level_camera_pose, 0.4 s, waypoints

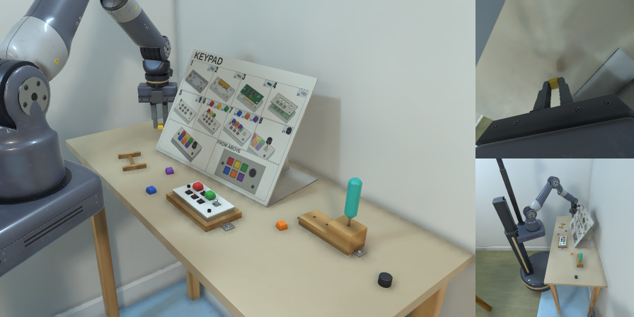R -225 463 1212, 0 100 0, 100 0 9, 18. Camera 1308, 1 43 90, 100 -1 0
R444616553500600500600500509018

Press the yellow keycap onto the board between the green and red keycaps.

R440602541500600499596500528009
